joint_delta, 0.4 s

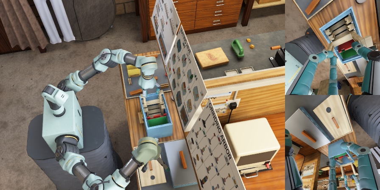R joints 129 56 -98 83 -100 122 54, 484 -322 229, 13 34 -93, -50 84 23, 101, tips 0 -109 130, 29 16 146, -29 17 147. L joints 127 3 -102 50 -105 141 -4, 510 24 250, -11 0 -99, 99 2 -11, 36, tips 0 64 146, 7 -1 146, -7 -1 145. Torso joints 234. Base. Camera 413 -936 1527, 5 60 -80, 98 -16 -7

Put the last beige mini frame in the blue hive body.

R500499501501500500502501t500500500i500500500m500500500 L476419492405501492493534t500525493i504483504m497484504 B500500500
